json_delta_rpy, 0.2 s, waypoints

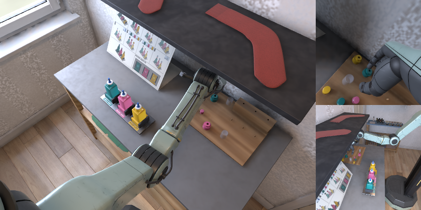R 744 280 89, -1 2 -100, 96 28 0, 28, tips 19 24 149, 20 89 150, 8 52 90, -13 49 79. Base. Camera 237 -91 888, 30 46 -83, 83 -56 -1

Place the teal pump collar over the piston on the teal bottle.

{"arm": {"position": {"x": 54.8, "y": -12.6, "z": -22.5}, "rotation": {"roll": -1.5, "pitch": -0.7, "yaw": 0.6}, "grip": 0.23, "thumb": {"thumb_x": 0.1, "thumb_y": 0.0, "thumb_z": 0.0}, "index": {"index_x": 0.0, "index_y": -0.9, "index_z": -0.1}, "middle": {"middle_x": -0.1, "middle_y": 0.1, "middle_z": 0.3}, "ring": {"ring_x": 0.0, "ring_y": 0.0, "ring_z": 0.1}}}
